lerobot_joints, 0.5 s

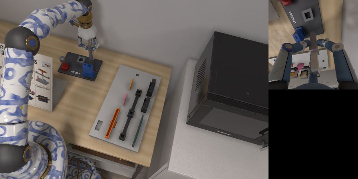R joints -15 56 -31 60 27 70 32, 664 -1 176, 0 0 -100, 70 -71 0, 20, tips 0 -16 147, 16 8 147, -17 9 146. Torso joints 585. Base. Camera 10 -351 1018, 49 6 -87, 27 -96 8
{"j1.pos": -14.7, "j2.pos": 56.2, "j3.pos": -31.1, "j4.pos": 59.9, "j5.pos": 27.1, "j6.pos": 70.0, "j7.pos": 31.7, "grip.pos": 14, "thumb_x.pos": 0.0, "thumb_y.pos": -16.5, "thumb_z.pos": 146.5, "index_x.pos": 15.6, "index_y.pos": 8.4, "index_z.pos": 146.5, "middle_x.pos": -17.3, "middle_y.pos": 9.4, "middle_z.pos": 145.7, "t1.pos": 584.6, "forward.pos": 0.0, "left.pos": 0.0, "turn_left.pos": 0.0}

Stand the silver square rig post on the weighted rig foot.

{"j1.pos": -20.6, "j2.pos": 55.9, "j3.pos": -30.3, "j4.pos": 62.3, "j5.pos": 26.7, "j6.pos": 68.0, "j7.pos": 36.7, "grip.pos": 4, "thumb_x.pos": 0.0, "thumb_y.pos": -8.3, "thumb_z.pos": 143.3, "index_x.pos": 8.6, "index_y.pos": 2.1, "index_z.pos": 142.9, "middle_x.pos": -10.1, "middle_y.pos": 2.9, "middle_z.pos": 141.8, "t1.pos": 584.6, "forward.pos": 0.0, "left.pos": -0.1, "turn_left.pos": 0.0}
